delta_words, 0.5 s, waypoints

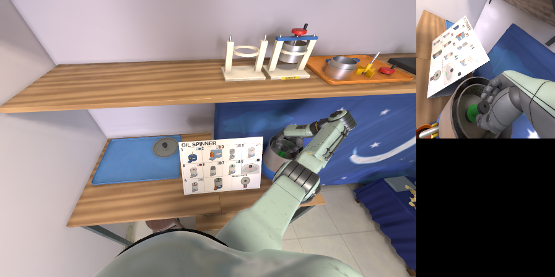R 399 619 510, 0 100 0, -77 0 63, 37, tips 19 28 148, 31 84 150, 8 84 149, -13 48 80. Base. Head -30 47. Camera 1628, 0 73 68, 100 0 0

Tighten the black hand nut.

R left 1 down 1 cw 1 close 11t500502500i500491500m500491500r500500499
